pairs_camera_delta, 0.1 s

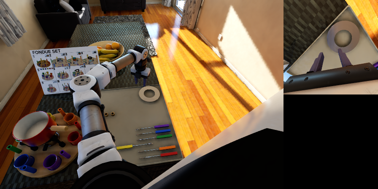R -8 -75 848, 0 66 75, 92 29 -26, 47. Base. Camera 1431, 0 -65 -76

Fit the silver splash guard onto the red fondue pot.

position x=+8 y=+20 z=+38 rotation rx=+0.4 ry=-0.1 rz=-0.4 | base forward=+0 left=+0 turn_left=+0.0
